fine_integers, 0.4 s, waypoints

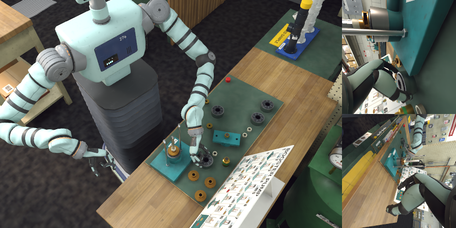R 398 -308 163, 55 -15 -82, 26 97 0, 32, tips 12 8 104, 12 70 106, 5 37 62. L 562 43 37, 63 23 -75, -34 94 0, 36, tips 13 -6 105, 13 -72 105, 6 -37 60. Base. Camera 949 -385 1144, -48 35 -80, 64 76 -5
39750,-30808,16279,3352,25129,-1010,3211,1231,847,10447,1234,6981,10557,514,3654,6233,56203,4318,3667,-4158,23819,1633,3587,1265,-608,10476,1284,-7205,10539,562,-3706,6022,0,0,0

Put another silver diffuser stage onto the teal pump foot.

39773,-30801,16273,3349,25130,-1020,3242,1202,818,10445,1230,6975,10559,515,3707,6194,56220,4370,4916,-4162,23818,1635,2022,1471,-3234,10075,1495,-4696,10140,563,-3710,5506,-6,-12,-3
